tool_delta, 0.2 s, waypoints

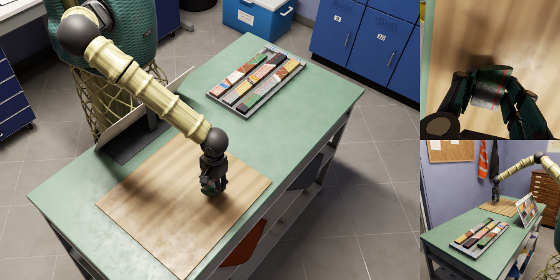R 10 1139 746, 0 100 0, -74 0 67, 47. Base. Camera 1210, 0 77 64, 100 0 0

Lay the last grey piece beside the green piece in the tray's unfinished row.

R491503471500500499492 B500500500
